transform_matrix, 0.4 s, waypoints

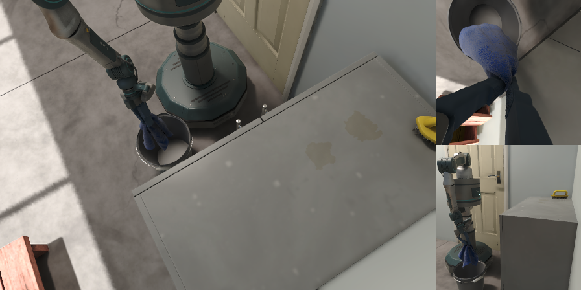R 290 -350 496, 48 -7 -88, 76 53 37, 5. Camera 874 -280 1498, -33 11 -94, 50 86 -7
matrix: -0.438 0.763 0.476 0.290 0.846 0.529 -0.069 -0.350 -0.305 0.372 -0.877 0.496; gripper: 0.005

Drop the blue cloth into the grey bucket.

matrix: -0.435 0.767 0.472 0.289 0.847 0.526 -0.075 -0.349 -0.306 0.367 -0.879 0.425; gripper: 0.000
